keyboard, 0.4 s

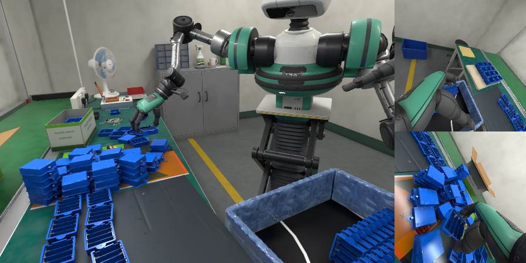R -211 304 881, -25 96 15, -78 -10 -62, 55, tips 15 12 124, 23 82 125, 6 83 125, -10 42 56, -22 42 51. L 328 116 454, -84 53 -8, -24 -23 94, 96, tips 15 12 123, 21 -106 124, 4 -106 125, -13 -107 122, -28 -104 102. Camera 1171, -1 35 94, 100 4 0

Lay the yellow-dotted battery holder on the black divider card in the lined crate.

R> d66 f1 s71 k8 q7 x15 L> d5 r2 s1
